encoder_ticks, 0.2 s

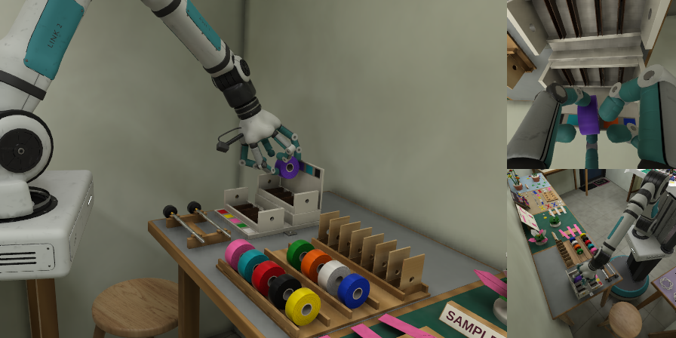R joints -37 21 108 -35 31 15, 583 301 121, 49 0 -87, 57 76 31, 48, tips 0 -16 142, 25 -8 109, 16 22 109, -31 44 149, -26 -9 108. Torso joints 593. Base. Camera 300 -808 448, 19 94 -28, 98 -18 4
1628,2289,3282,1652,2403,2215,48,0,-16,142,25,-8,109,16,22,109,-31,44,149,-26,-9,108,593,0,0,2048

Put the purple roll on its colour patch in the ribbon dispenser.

1622,2318,3291,1587,2385,2274,33,0,-13,140,25,-8,109,16,22,109,-27,37,148,-26,-9,108,593,0,0,2048
